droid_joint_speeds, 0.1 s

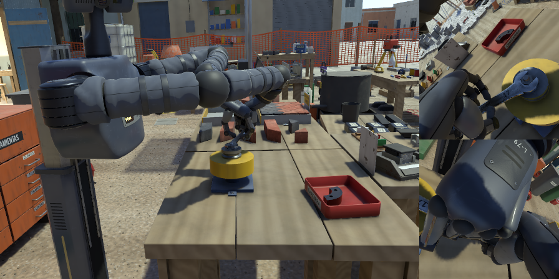R joints 92 -16 -93 44 130 -96 -101, 451 162 100, 1 0 -100, -95 30 -1, 0, tips 15 42 123, 21 50 125, 4 49 124, -13 47 122, -28 49 109. L joints 102 41 -99 134 60 -78 87, 433 77 115, -1 -2 -100, -98 20 1, 6, tips 18 -32 107, 19 -60 108, 7 -45 63, -10 -43 56, -22 -42 51. Torso joints 641. Base. Camera 509 -911 415, -16 94 -29, 99 15 -5

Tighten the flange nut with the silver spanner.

[-0.01, -0.02, 0.00, -0.09, -0.01, -0.04, -0.06, 1.00, 0.007, -0.016, 0.016, 0.003, 0.018, 0.008, 0.000, 0.000, 0.000, 0.000, 0.000, 0.000, 0.000, 0.000, 0.000, -0.03, -0.03, -0.01, -0.02, -0.04, 0.01, 0.01, 0.94, 0.001, 0.030, 0.011, 0.001, -0.030, 0.010, 0.000, 0.000, 0.000, 0.000, 0.000, 0.000, 0.000, 0.000, 0.000, 0.000, 0.000, 0.000, 0.00]
